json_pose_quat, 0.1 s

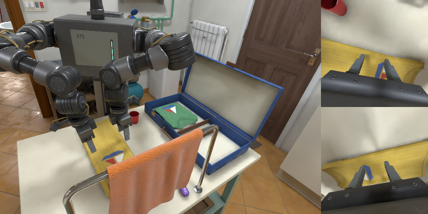R 487 46 77, -10 14 -99, -83 -55 0, 56. L 409 166 76, -6 9 -99, 83 55 0, 56. Base. Camera 1030 282 624, -84 5 -54, 1 100 7
{"right": {"position": [0.487, 0.046, 0.077], "rotation": [0.038, -0.878, 0.471, 0.075], "gripper": 0.056}, "left": {"position": [0.409, 0.166, 0.076], "rotation": [0.045, -0.472, -0.880, -0.024], "gripper": 0.056}, "base": [0.000, 0.000, 0.000]}

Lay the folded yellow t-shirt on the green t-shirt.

{"right": {"position": [0.487, 0.047, 0.066], "rotation": [0.036, -0.879, 0.471, 0.069]}, "left": {"position": [0.410, 0.165, 0.065], "rotation": [0.041, -0.472, -0.880, -0.026]}}
